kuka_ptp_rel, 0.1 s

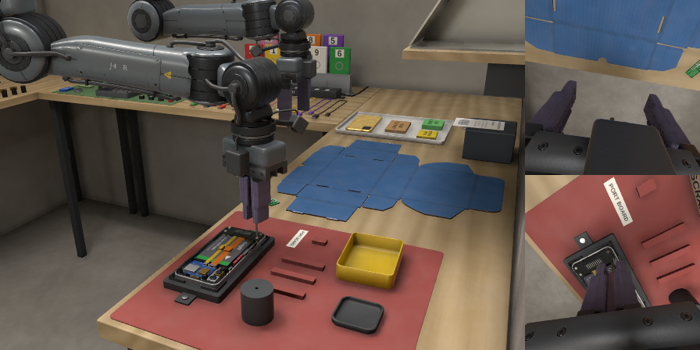R joints 3 -3 -23 82 31 -86 99, 423 -116 72, 0 0 -100, 96 -30 0, 12. L joints -17 -1 2 114 1 -97 -3, 330 259 140, 0 0 -100, 0 -100 0, 94. Torso joints 707. Base. Camera 765 -754 426, -42 83 -37, 89 45 -2

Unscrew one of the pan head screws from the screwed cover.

R: PTP_REL {A1 -0.22, A2 0.51, A3 0.72, A4 0.46, A5 -5.62, A6 -0.17, A7 -7.12}
R: GRIP(0.2)
